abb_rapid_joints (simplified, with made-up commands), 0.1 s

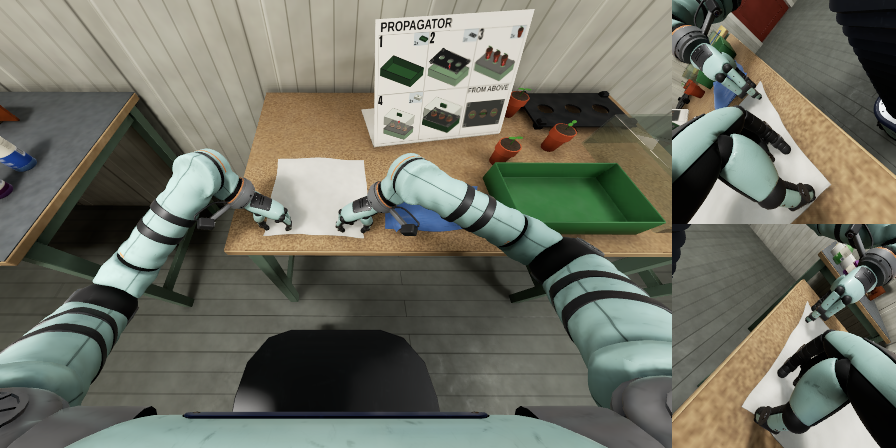R joints 50 40 -45 112 95 -82 0, 420 -39 12, 0 0 -100, 4 100 0, 24, tips 12 12 104, 13 62 105, 5 37 63. L joints 34 38 -19 111 110 -107 -11, 426 142 13, 0 0 -100, 4 100 0, 26, tips 13 -10 104, 13 -62 105, 5 -36 62. Torso joints 194. Base. Head 0 50. Camera 163 0 496, 49 0 -87, 0 -100 0
T_ROB_R: MoveAbsJ [50.4,40.4,-45.4,111.6,95.4,-81.7,-0.3], v10, fine, tool0;
T_ROB_R: g_MoveTo 24.5;
T_ROB_R: Set_thumb [12.5,12.1,104.0];
T_ROB_R: Set_index [13.2,61.7,104.8];
T_ROB_R: Set_middle [5.5,36.6,62.8];
T_ROB_L: MoveAbsJ [34.0,38.2,-19.4,111.2,109.7,-107.3,-11.4], v10, fine, tool0;
T_ROB_L: g_MoveTo 25.9;
T_ROB_L: Set_thumb [12.6,-10.4,104.4];
T_ROB_L: Set_index [13.0,-61.5,105.4];
T_ROB_L: Set_middle [5.0,-36.3,62.2];
Set_torso [193.8];
Set_base [0.0,0.0,0.0];
Set_head [0.0,49.7];

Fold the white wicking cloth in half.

T_ROB_R: MoveAbsJ [50.5,40.3,-45.5,111.4,95.4,-81.8,-0.3], v10, fine, tool0;
T_ROB_R: g_MoveTo 27.4;
T_ROB_R: Set_thumb [12.5,13.5,105.1];
T_ROB_R: Set_index [12.7,66.2,105.8];
T_ROB_R: Set_middle [5.5,36.6,62.9];
T_ROB_L: MoveAbsJ [34.1,37.9,-19.6,111.0,109.5,-107.3,-11.4], v20, fine, tool0;
T_ROB_L: Set_thumb [12.6,-14.4,104.4];
T_ROB_L: Set_index [12.0,-65.6,105.3];
T_ROB_L: Set_middle [5.0,-36.5,62.6];
